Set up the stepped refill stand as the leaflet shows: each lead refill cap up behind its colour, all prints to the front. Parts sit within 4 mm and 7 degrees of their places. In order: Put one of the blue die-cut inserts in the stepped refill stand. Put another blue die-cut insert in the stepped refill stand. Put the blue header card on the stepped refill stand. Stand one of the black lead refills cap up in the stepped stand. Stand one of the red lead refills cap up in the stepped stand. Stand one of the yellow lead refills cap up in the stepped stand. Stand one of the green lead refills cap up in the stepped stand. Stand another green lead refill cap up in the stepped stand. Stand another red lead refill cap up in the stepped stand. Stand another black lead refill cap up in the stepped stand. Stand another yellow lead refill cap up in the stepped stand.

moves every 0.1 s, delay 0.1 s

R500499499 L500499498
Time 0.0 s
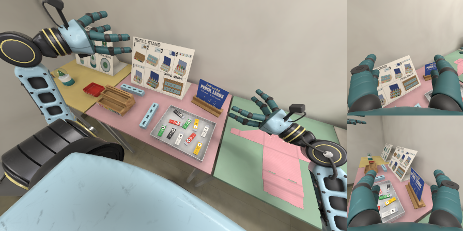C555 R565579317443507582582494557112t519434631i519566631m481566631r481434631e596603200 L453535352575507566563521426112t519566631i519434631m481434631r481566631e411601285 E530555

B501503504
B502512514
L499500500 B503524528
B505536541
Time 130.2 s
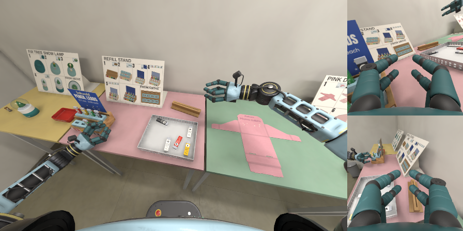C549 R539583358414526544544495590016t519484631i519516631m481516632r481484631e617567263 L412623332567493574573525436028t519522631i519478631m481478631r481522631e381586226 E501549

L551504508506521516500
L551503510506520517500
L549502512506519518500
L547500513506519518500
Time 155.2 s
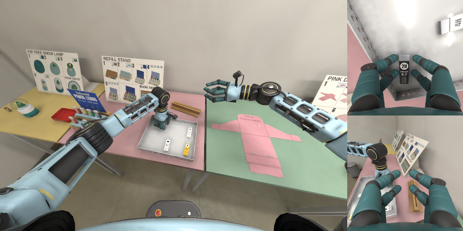C549 R539583357414526544544495590016t519484631i519516631m481516632r481484631e617567262 L484641350500600500452500412028t518522631i519478631m481478631r481522631e433584292 E501549

Lt500496500i500506499m500504500r500495500
hold
Li500505500m500504500r500495500
Lt500496500i500505500m500504500r500495500
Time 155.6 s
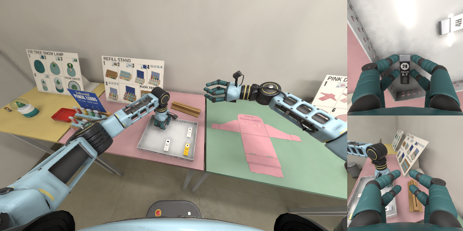C549 R539583357414526544544495590016t519484631i519516631m481516632r481484631e617567263 L484641350500600500452500412022t518519631i519481631m481481631r481519631e433584292 E501549

Lt500496500i500504500m500504500
Lt500501500i500501500m500501500r500499500
Lt500498499i500506498m500506498r500494498
Lt500496498i500509497m500508497r500491497
Li500508497
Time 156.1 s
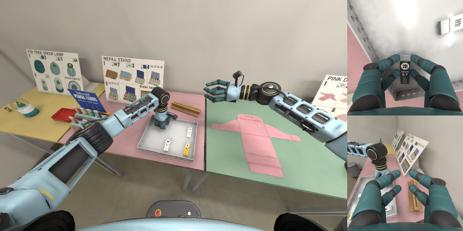C549 R539583357414526544544495590016t519484631i519516631m481516632r481484631e617567263 L484641350500600500452500412020t518518631i519482631m481482631r481518631e433584292 E501549

Lr500492497
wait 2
L499497499
L498493499500499499500
L497487499500497497500
L496482498500495494500
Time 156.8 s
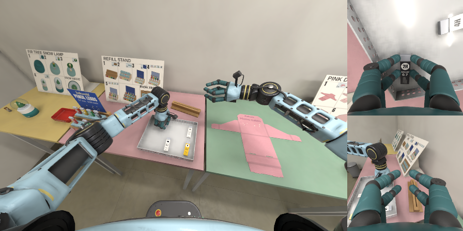C549 R539583357414526544544495590016t519484631i519516631m481516632r481484631e617567262 L484640350500600500452500412018t518518630i519483630m481483631r481517631e433584292 E501549

L494482496500491489500
L492484495500488485500
L489485496500485483500
L486485497499484481500
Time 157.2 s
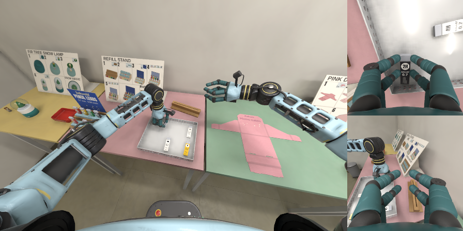C549 R539583357414526544544495590016t519484631i519516631m481516632r481484631e617567262 L482635349512599500461505408018t518518630i519483630m481483631r481517631e427585291 E501549

L483484498500484481500
L480483499500484480500
L478482499501484480500
L475482500501484480500
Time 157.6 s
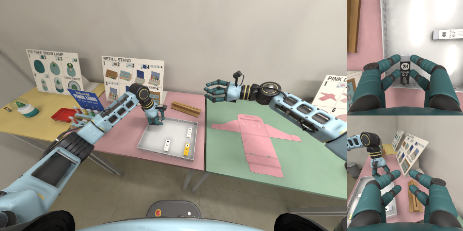C549 R539583357414526544544495590016t519484631i519516631m481516632r481484631e617567262 L478630349532595504480511403018t518518630i519483630m481483631r481517631e417588285 E501549

L471483501502484480500
L469483502503484480500
L466484502504484480500
L463484502505484480500e467504466
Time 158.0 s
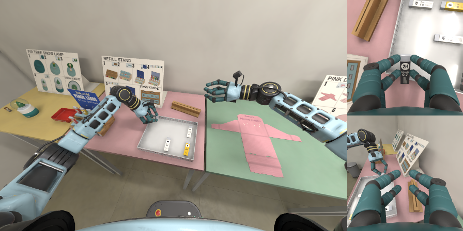C549 R539583357414526544544495590016t519484631i519516631m481516632r481484631e617567262 L470624350550585514501516401018t518518630i519483630m481483631r481517631e407591277 E501549

L460485501505483480500
L457486501506483481500
L455487499506482482500
L453488498506482482500
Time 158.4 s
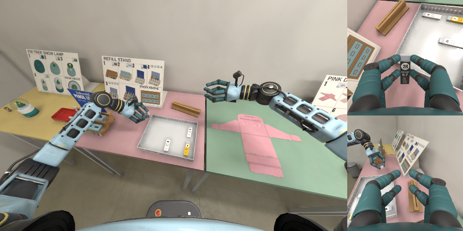C549 R539583357414526544544495590016t519484631i519516631m481516632r481484631e617567263 L457619351563572529523519404018t518518630i519484630m481483631r481517631e396593266 E501549

L452488496506482483500
L452489494506481483500
L454490493506481484500
L455491492506481484500
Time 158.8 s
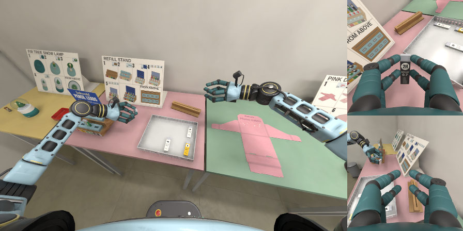C549 R539583357414526544544495590016t519484631i519516631m481516632r481484631e617567263 L443615350568557547545518413018t518518630i519484630m481483631r481517631e389593252 E501549

L457492491506481484500
L458493490507481484500
L459495490507480484500
L458498490507479485500
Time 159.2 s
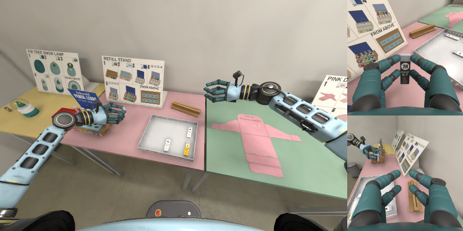C549 R539583357414526544544495590016t519484631i519516631m481516632r481484631e617567263 L429611348565541564565514425018t518518630i519484630m481483631r481517631e386593238 E501549

L456501490507478486500
L454504489507478488500
L450508487507477490500
L447511485506476492500
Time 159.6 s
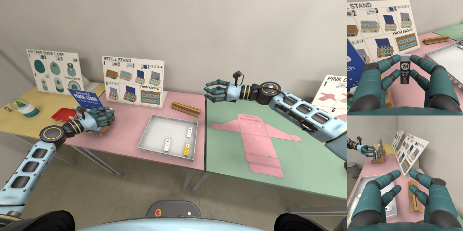C549 R539583358414526544544495590016t519484631i519516631m481516632r481484631e617567263 L415611346553526580582508443018t518518630i519483630m481483631r481517631e390598226 E501549

L446514482505476493500
L448515481503477495500
L457514483502480496500
L468511486501485498500
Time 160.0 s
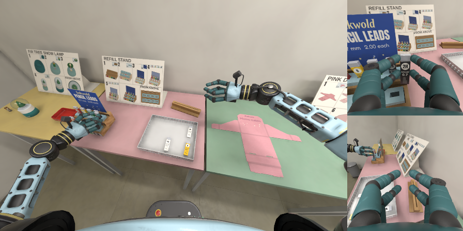C549 R539583358414526544544495590016t519484631i519516631m481516632r481484631e617567263 L398615341533519592594504466018t518518630i519484630m481483631r481517631e398603217 E501549

L481508491
L490504495
L496502498500498500500
hold
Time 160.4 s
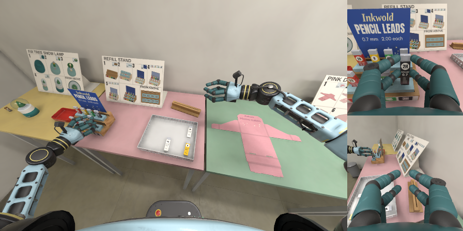C549 R539583358414526544544495590016t519484631i519516631m481516632r481484631e617567263 L391617338524518595597503475018t518518630i519484630m481483631r481517631e401605213 E501549

L500500499
hold
L501500499
L501501500501499500500
L501502500
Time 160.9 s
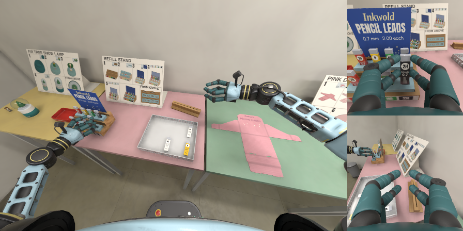C549 R539583358414526544544495590016t519484631i519516631m481516632r481484631e617567263 L391617338523518596597503476018t518518630i519484630m481483631r481517631e401605213 E501549

L501503501
L501504501501500500500
L501504501
L502505501
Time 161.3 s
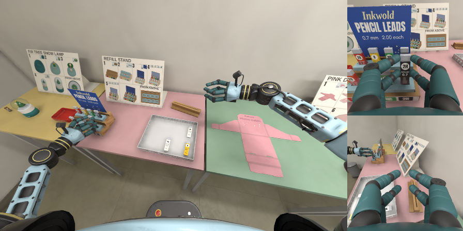C549 R539583358414526544544495590016t519484631i519516631m481516632r481484631e617567263 L391618339523517596597503477018t518518630i519484630m481483631r481517631e402606213 E501549

L502505502
L501506500502500499500
L499506497505499497500
L498508495509499496500
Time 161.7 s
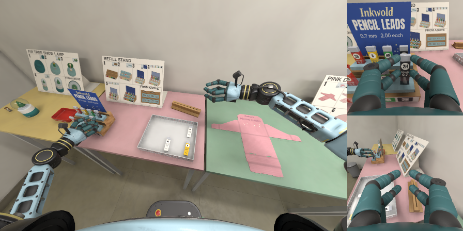C549 R539583358414526544544495590016t519484631i519516631m481516632r481484631e617567263 L391620339523515596597503476018t518518630i519484630m481483631r481517631e404607214 E501549

L497511493511499495500
L498513494511500495500
L498514495509500495500
L499512496506500497500
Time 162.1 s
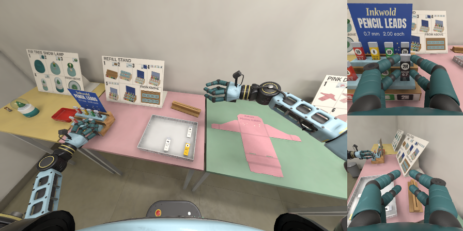C549 R539583358414526544544495590016t519484631i519516631m481516632r481484631e617567263 L390623338523504597597500477018t518518630i519484630m481483631r481517631e413613217 E501549

L499510497504500498500
L500506498
hold
L500501499
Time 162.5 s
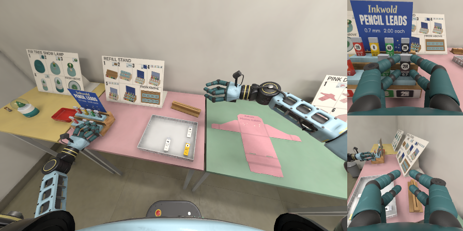C549 R539583358414526544544495590016t519484631i519516631m481516632r481484631e617567263 L390627337523499597597499477018t518518630i519483630m481483631r481517631e418615219 E501549

hold
Li500506498
hold
Lt500497499i500504499m500505498r500494498
Lt500499500i500502500m500502500r500498500
L500499498t500501500i500499500m500499500r500501500
Lt500503500i500497500m500497500r500503500
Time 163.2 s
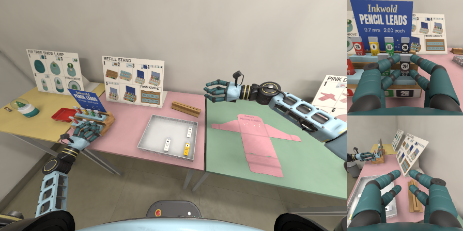C549 R539583358414526544544495590016t519484631i519516631m481516632r481484631e617567263 L390627337523499597597499477019t518518630i519483631m481483631r481517631e418615220 E501549

hold
Lt500502500
Li500498500m500498500r500502500
L499500497i500498500r500502500
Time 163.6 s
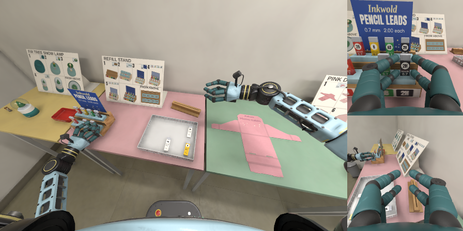C549 R539583358414526544544495590016t519484631i519516631m481516632r481484631e617567263 L390627337523499597597499477024t518520630i519480631m481480631r481520631e418615219 E501549

L500500494t500501500
L505499489499502501500m500499500
L514498485497505503500e495494483
L529496483495510505500e491491477
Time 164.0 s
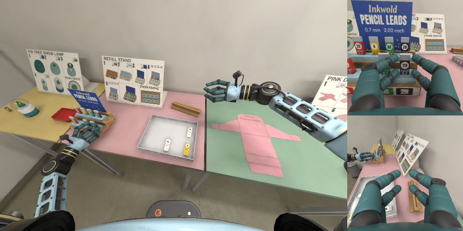C549 R539583358414526544544495590016t519484631i519516631m481516632r481484631e617567263 L391627336523499597597499477027t518521630i519479631m481479631r481522631e418615218 E501549

L544494485493514507500e486487475
L556494487491517508500e481484477
L562493490489518509500
L565493493487519508500
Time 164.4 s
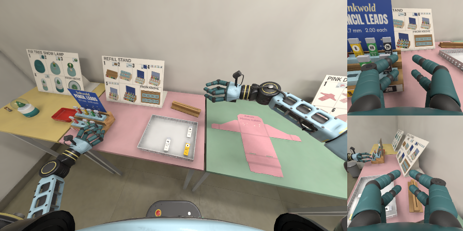C549 R539583358414526544544495590016t519484631i519516631m481516632r481484631e617567263 L402625331535508594594503465027t518522630i519478631m481478631r481522631e415612211 E501549

L567492497485519508500
L568492503484518507500
L569493508483518506500
L568494511482516505500
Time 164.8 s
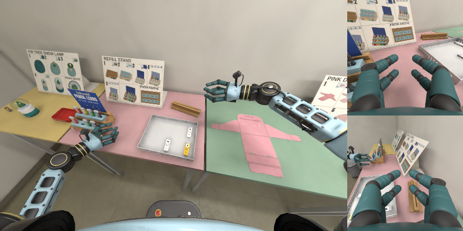C549 R539583358414526544544495590016t519484631i519516631m481516632r481484631e617567263 L423624330551525582585504447027t518522630i519478631m481478631r481522631e403605209 E501549

L566496513480514505500
L562499511479511506500
L557502509478508506500
L552505504477505508500
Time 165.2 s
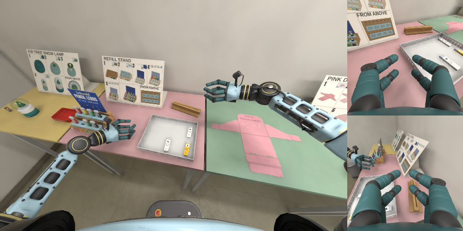C549 R539583358414526544544495590016t519484631i519516631m481516632r481484631e617567263 L446623334561543566575496433027t518522630i519478631m481478631r481522631e392600224 E501549

L549507501477503509500
L547508497477500510500
L546508494477498510500
L547508491478495511500
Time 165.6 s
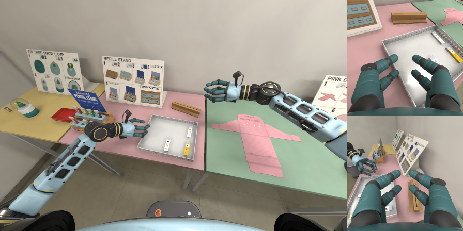C549 R539583357414526544544495590016t519484631i519516631m481516632r481484631e617567263 L462626335560563550572485433027t518522630i519478631m481478631r481522631e394602240 E501549

L548507488479494511500
L550505487480492511500
L552503486480491511500
L554501486480490512500
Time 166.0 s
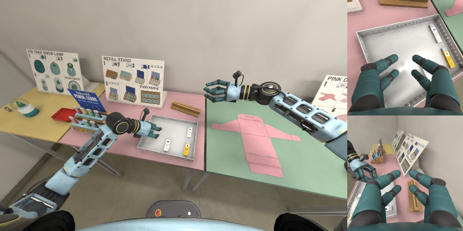C549 R539583357414526544544495590016t519484631i519516631m481516632r481484631e617567263 L477629331549580536578478442027t518522630i519478631m481478631r481522631e405607254 E501549

L555501485481490512500
L554501484482490513500
L553501484483491514500
L550501483484491516500
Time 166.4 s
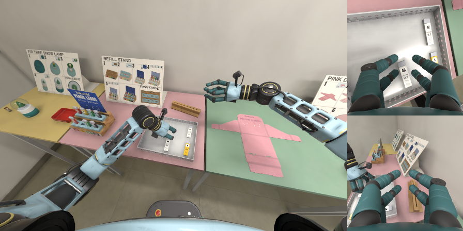C549 R539583357414526544544495590016t519484631i519516631m481516632r481484631e617567263 L494631327534591521587478456027t518522630i519478631m481478631r481522631e423608266 E501549

L546501483485491517500
L541501482487492518500
L535501483490493517500
L526499486493494515500
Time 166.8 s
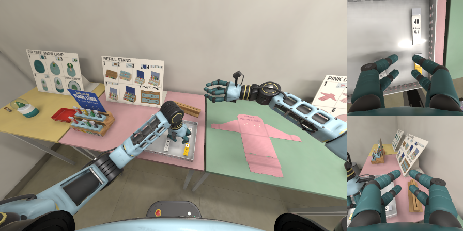C549 R539583357414526544544495590016t519484631i519516631m481516632r481484631e617567263 L509632321515599507594488468027t518522630i519478631m481478631r481522631e442605275 E501549

L517498489495496511500
L509498493
L504499496499499503500
hold
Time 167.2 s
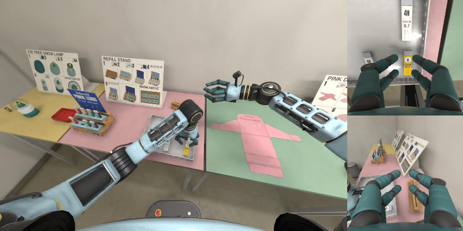C549 R539583357414526544544495590016t519484631i519516631m481516632r481484631e616567263 L516632318501600500596499473027t518522630i519478631m481478631r481522631e453601278 E501549

hold
hold
L494503495501500502500
L488506491501501504500
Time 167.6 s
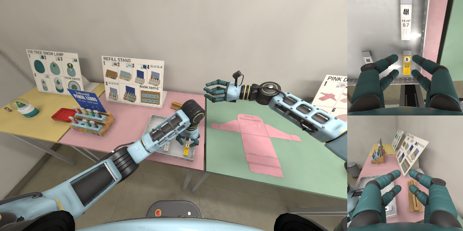C549 R539583357414526544544495590016t519484631i519516631m481516632r481484631e617567263 L516632317500600500597500474027t518522630i519478631m481478631r481522631e454600278 E501549

L485511489502501505500
L486513490501501505500
L490515493
L494515496
